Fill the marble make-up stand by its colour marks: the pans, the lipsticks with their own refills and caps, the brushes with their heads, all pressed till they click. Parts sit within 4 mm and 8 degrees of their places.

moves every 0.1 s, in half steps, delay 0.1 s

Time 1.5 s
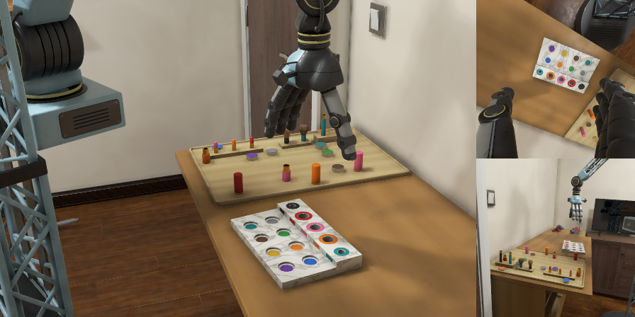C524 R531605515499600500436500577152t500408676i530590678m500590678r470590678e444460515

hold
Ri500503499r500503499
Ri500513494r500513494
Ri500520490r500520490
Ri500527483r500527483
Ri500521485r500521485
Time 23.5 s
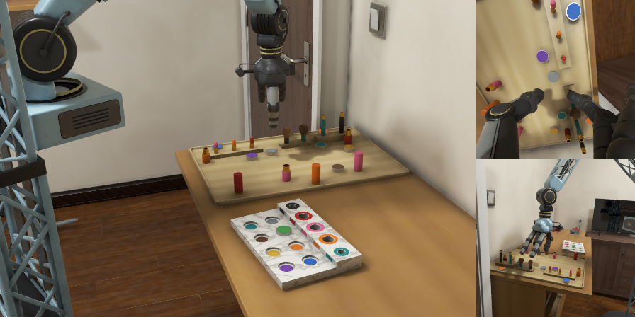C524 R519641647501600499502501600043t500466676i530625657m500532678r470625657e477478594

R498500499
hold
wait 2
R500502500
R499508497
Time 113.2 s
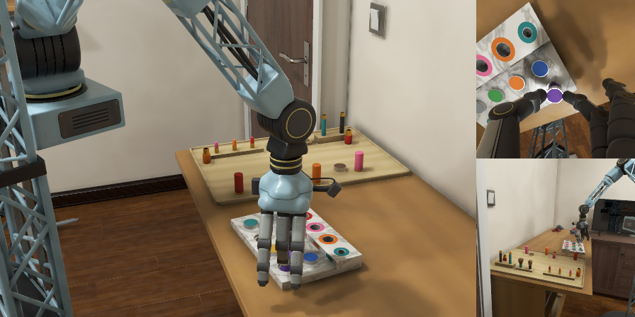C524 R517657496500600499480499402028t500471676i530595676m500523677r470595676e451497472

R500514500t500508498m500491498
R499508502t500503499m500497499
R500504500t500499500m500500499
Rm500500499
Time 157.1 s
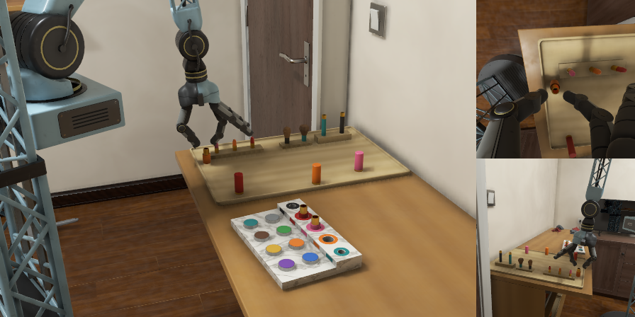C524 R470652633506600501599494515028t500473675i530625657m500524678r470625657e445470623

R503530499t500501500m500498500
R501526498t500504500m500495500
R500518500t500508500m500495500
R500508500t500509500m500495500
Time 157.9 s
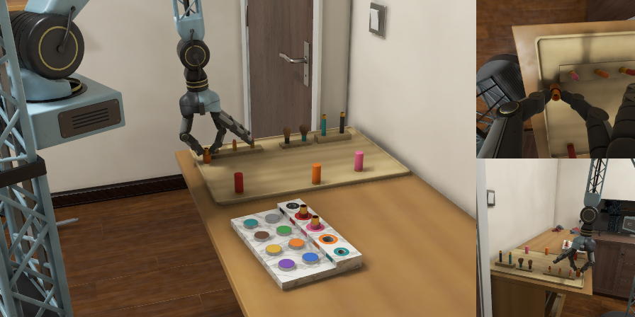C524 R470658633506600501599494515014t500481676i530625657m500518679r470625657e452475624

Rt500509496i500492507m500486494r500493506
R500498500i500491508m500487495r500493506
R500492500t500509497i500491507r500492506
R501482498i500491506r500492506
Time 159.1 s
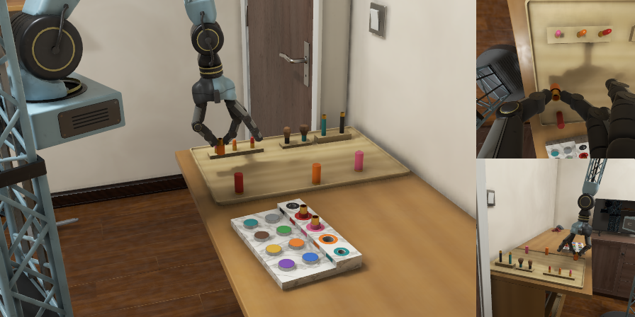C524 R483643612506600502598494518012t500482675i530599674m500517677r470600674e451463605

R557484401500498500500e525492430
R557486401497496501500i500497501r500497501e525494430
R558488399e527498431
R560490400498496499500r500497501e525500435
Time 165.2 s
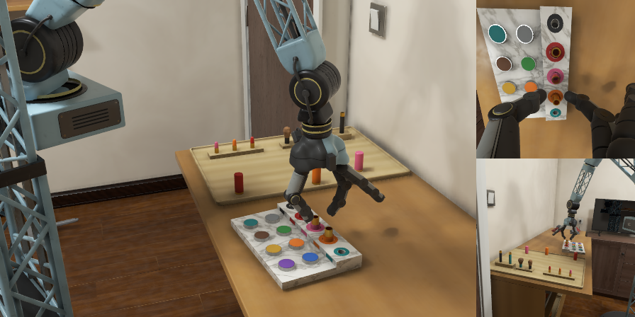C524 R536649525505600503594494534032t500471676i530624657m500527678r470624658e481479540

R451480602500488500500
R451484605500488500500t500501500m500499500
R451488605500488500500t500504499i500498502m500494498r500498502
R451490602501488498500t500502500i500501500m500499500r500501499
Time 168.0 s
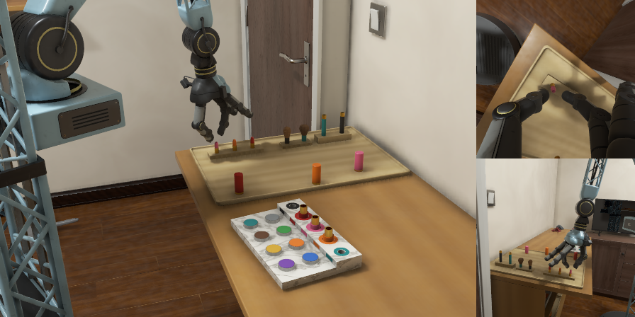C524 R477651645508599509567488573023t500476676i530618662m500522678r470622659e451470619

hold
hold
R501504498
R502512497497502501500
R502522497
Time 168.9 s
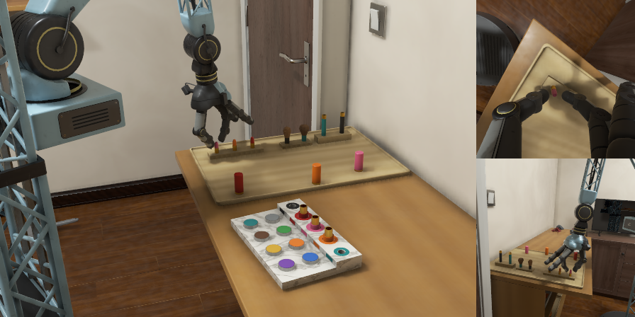C524 R477657644507599508568489573023t500476676i530619662m500522678r470622659e455475622

R500516500t500505500
R498508499t500505500m500494500r500503497
Rt500505500m500494500
Rt500505500m500494500
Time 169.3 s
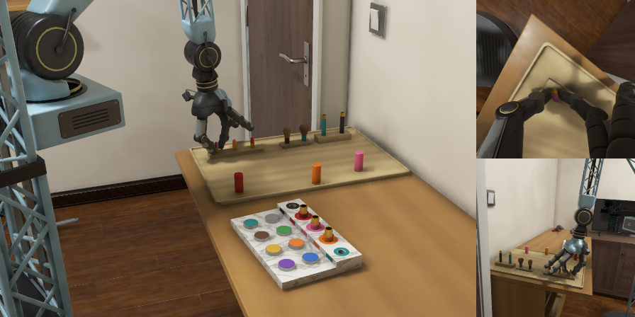C524 R477661644507599508568489573012t500481676i530619662m500516678r470621660e458478623

Rt500506498m500491496r500503497
Rt500518491i500503498m500471484r500500499
Rt500529483i500499501m500456470r500497503
R500498500t500533481i500495504m500452466r500494504
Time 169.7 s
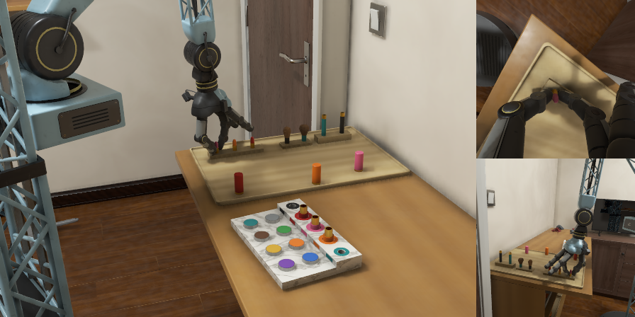C524 R477661644507599508568489573006t500483676i530619662m500513678r470620662e458478623

R500490500i500492506r500494504
R500478500i500492506r500493505
R501460498i500494504r500492505
R505446489i500494504r500492505
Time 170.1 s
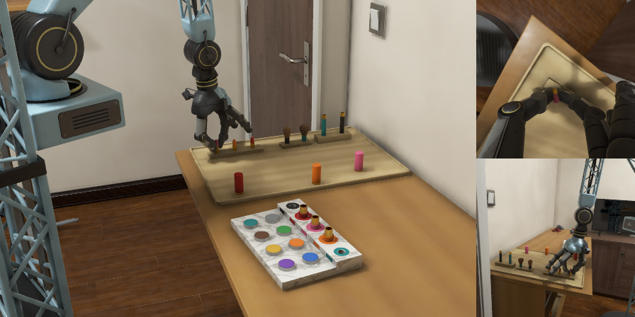C524 R477659644507599508568489573005t500485675i530613667m500513678r470612667e456477623

R520444460r500493504
R535452427i500495503r500493504
R548466404
R551476397i500497502r500495502
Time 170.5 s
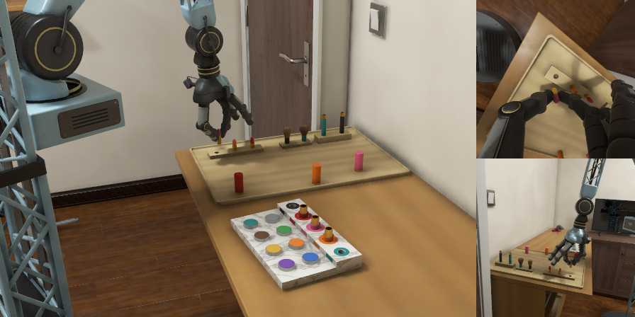C524 R481648637508599508567489573005t500485675i530607671m500513678r470603673e453468613

R551482399i500497502
R550484401i500498501r500497501
R551486399i500500499r500497501
R549490398i500500499e524494422
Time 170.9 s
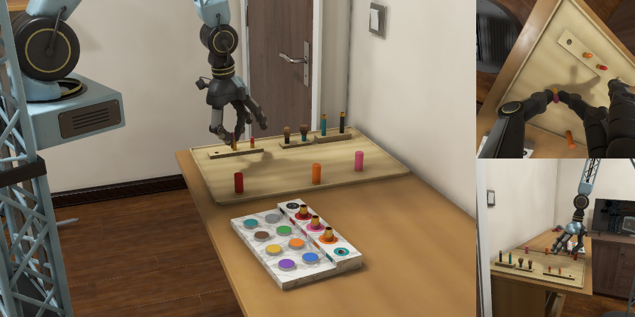C524 R491644617507599508567489573005t500485675i530603673m500513678r470597675e459464594

R551492397i500498501r500498501e523496424
R551492397i500494503
R552492395
R552494395
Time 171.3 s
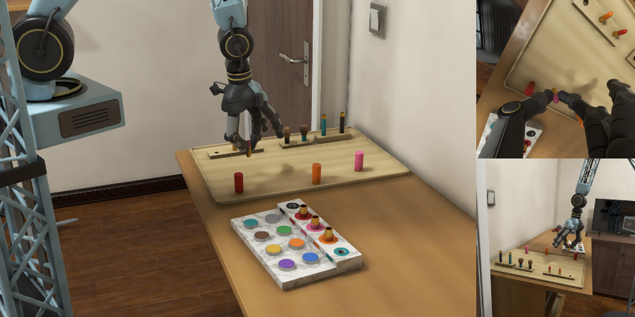C524 R502642596507599508567489573005t500485675i530600674m500513678r470595676e464463577

R553496393498500499500i500497501
R551498392
R552498395
R552498395
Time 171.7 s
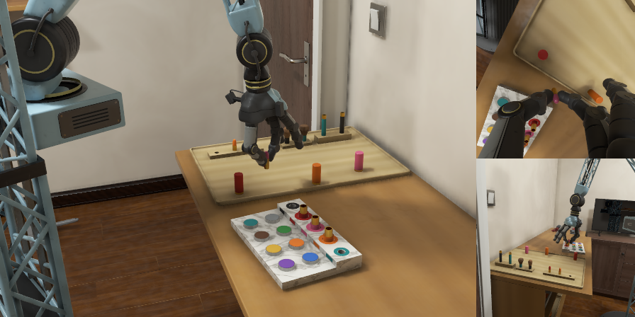C524 R512641574507599508567489573005t500485675i530595676m500513678r470595676e468464560

R552500395
R552502395
R552504395
R551506397
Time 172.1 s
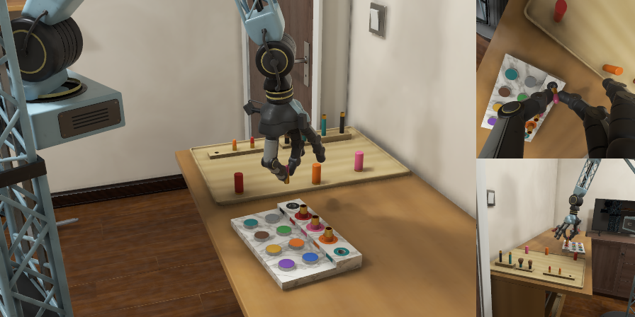C524 R523641553507599508567489573005t500485675i530595676m500513678r470595676e470467545

R545508405e515526450
R540510419
R530512441
R520514460
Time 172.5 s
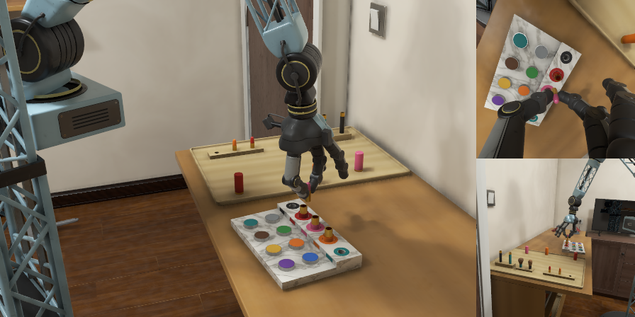C524 R533643534507599508567489573005t500485675i530595676m500513678r470595676e473473533

R510512478
R506508492
hold
hold
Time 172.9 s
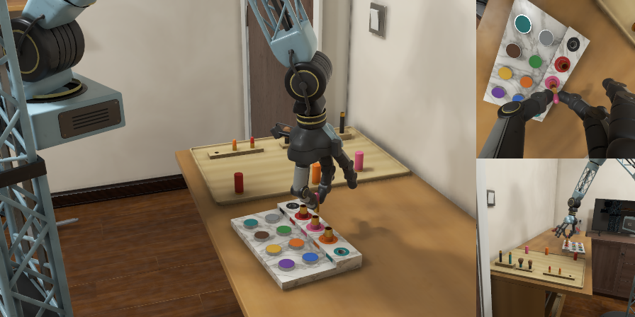C524 R536645528507599508567489573005t500485675i530595676m500513678r470595676e475476529

hold
hold
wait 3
R497506501
R496514499501500503500
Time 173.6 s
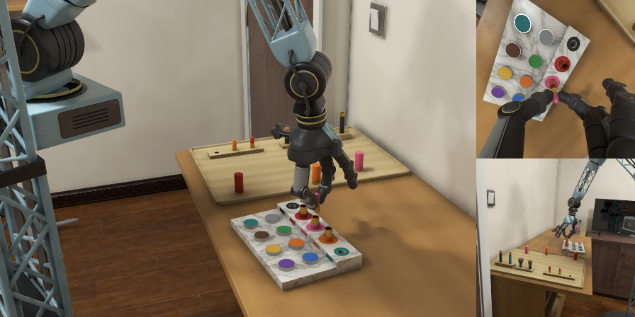C524 R536645528508599508567489573005t500485675i530595676m500513678r470595676e475475530

R496516499
R497516501
R499514502
R500514500
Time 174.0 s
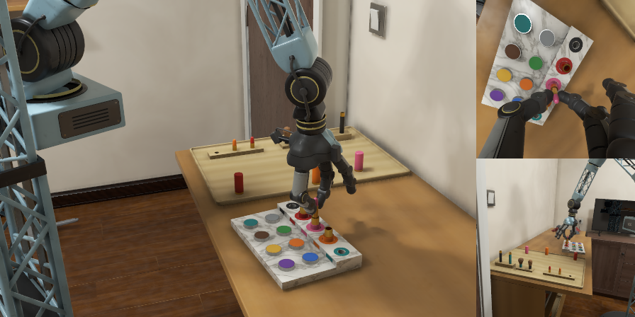C524 R535649528506599508567490573005t500485675i530595676m500513678r470595676e477477529

hold
R500504500
hold
hold
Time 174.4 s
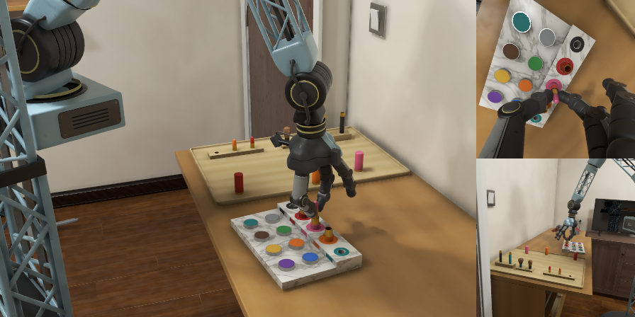C524 R535650528506599508567490573005t500485675i530595676m500513678r470595676e478479529

R500506500
R498512499
R498520499502500497500
R497524498506500494500
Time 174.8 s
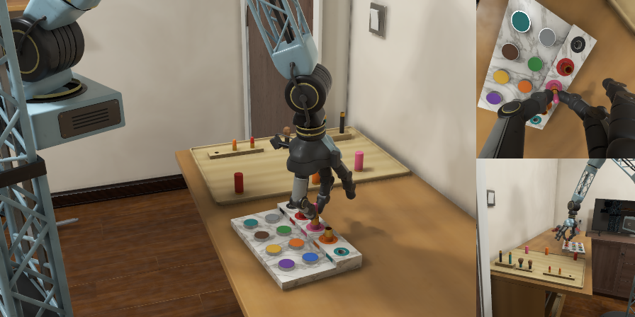C524 R535652528506599508567489573005t500485675i530595676m500513678r470595676e479480528

R495528497507500493500
R494534498506500494500
R496532499504500498500
hold
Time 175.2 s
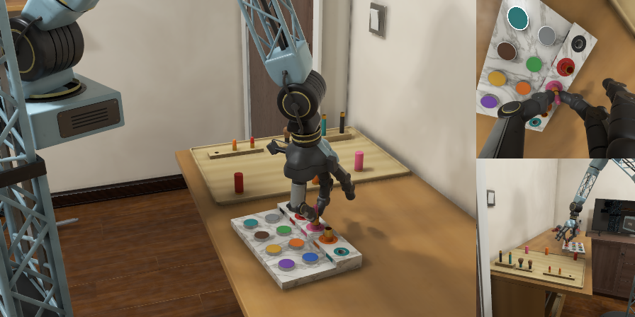C524 R535653528511599512567483572004t500488673i530595676m500515677r470595676e477481521

hold
hold
R501518503497500505500t500514494m500471487
R502508504494500508500t500499500m500499500
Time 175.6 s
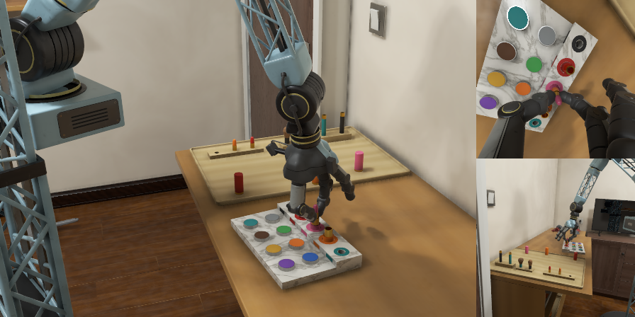C524 R534654528512599513567483572004t500488672i530595676m500516677r470595676e477482519

R504504505493500507500m500499500
R502500504494500506500m500499500
R502498504t500499500m500499500
hold
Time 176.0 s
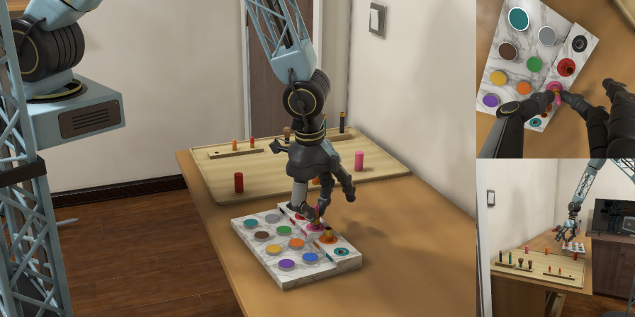C524 R535653528507599509567488573009t500486672i530595676m500518678r470595676e479481526

R500500500499500502500t500495500i500502499m500503499r500502499
Rt500487502i500515492m500509499r500515492
Rt500483503i500520489m500511500r500520489
Rt500489502i500520488m500507500r500520488
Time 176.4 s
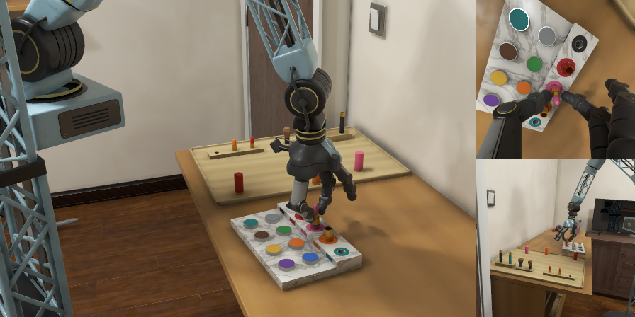C524 R535653528507599508567489573021t500478673i530603672m500523677r470603672e480481528

R500498500i500515489r500515489
R500490500t500499501i500510492r500510492
R499480502
R498462503i500505496r500505496
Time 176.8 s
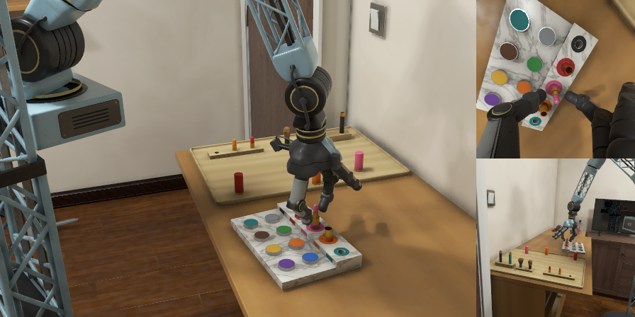C524 R535652528507599508568489573034t500470675i530621660m500528678r470621661e479480528

R495448511
R485450543
R472462577t500501500m500499500
R465476602t500505500m500496500
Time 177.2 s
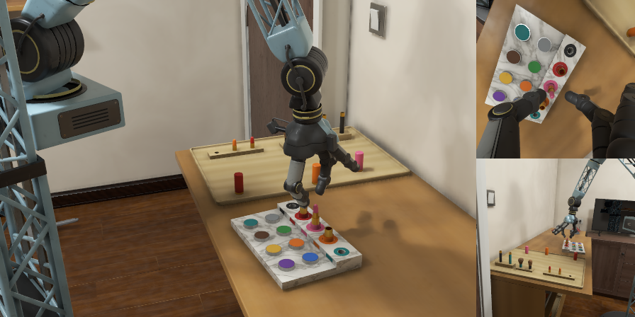C524 R533643534507599508568489573034t500470676i530623658m500528678r470623659e474474532

R462482607
R461490608m500496500
R459492610t500503499i500501499m500496499
R459496610t500510497i500498501m500485495r500499501
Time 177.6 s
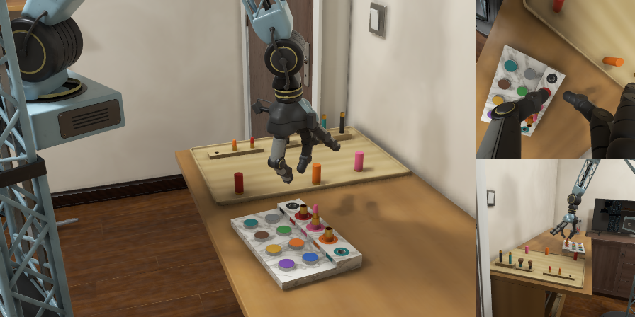C524 R525640555507599508568490573025t500475676i530623658m500524678r470623659e470467545

R459496610t500501500i500502498m500499500r500502498
R461498611t500504499i500502498m500495499r500501499
R461500611t500496502i500503497m500506503r500503498
R459502610i500505496r500503497
